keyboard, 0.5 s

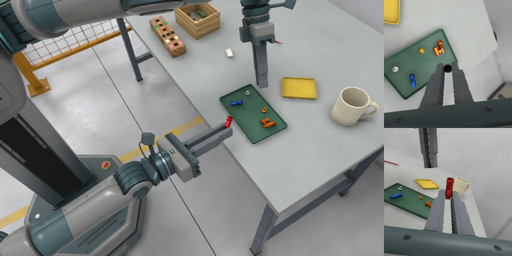R 33 619 417, 84 9 54, 55 -25 -80, 12. L 147 615 574, 12 89 -45, 13 -46 -88, 15. Camera 771, -7 82 57, 100 8 0

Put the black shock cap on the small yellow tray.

R> i47 e5 j31 x12 L> d63 f43 w60 i15 q1 l13 x15
